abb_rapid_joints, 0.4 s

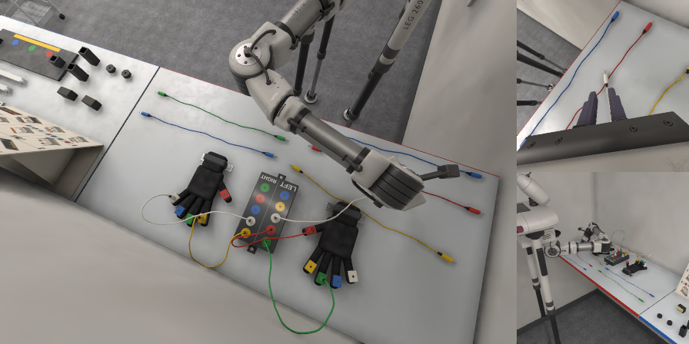R joints 21 84 -89 100 116 -79 112, 588 318 944, -46 31 -83, 58 82 -2, 21. Torso joints 677. Base. Camera 873 119 1534, -21 -21 -95, -50 86 -7
MoveAbsJ [21.2,84.1,-89.1,100.1,116.0,-79.3,111.8], vmax, fine, tool0;
g_MoveTo 20.7;
Set_torso [677.4];
Set_base [0.0,0.0,0.0];

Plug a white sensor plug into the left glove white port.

MoveAbsJ [23.9,78.5,-91.1,99.8,114.9,-75.3,111.6], vmax, fine, tool0;
